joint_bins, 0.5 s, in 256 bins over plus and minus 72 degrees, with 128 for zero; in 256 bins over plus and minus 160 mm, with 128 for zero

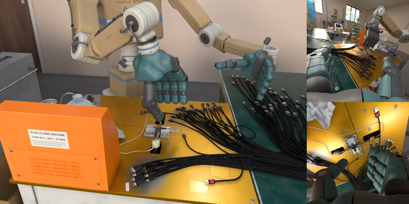R joints 44 26 78 41 -110 -99, 637 -266 888, 12 24 -96, -41 90 17, 65, tips 0 -46 180, 43 45 184, 14 45 184, -14 45 184, -43 45 184. L joints 39 20 50 106 -81 10, 661 93 912, 18 -98 -7, -96 -19 20, 156, tips 0 97 180, 43 -93 183, 14 -93 183, -14 -93 183, -43 -93 183. Torso joints 475. Camera 1154 -707 1240, -71 54 -45, 61 80 1

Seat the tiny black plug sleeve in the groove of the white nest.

117 133 159 130 135 136 113 128 128 128 128 128 128 128 128 128 128 128 128 128 128 128 128 128 127 128 128 128 255 128 128 128 128 128 128 128 128 128 128 128 128 128 128 128 128
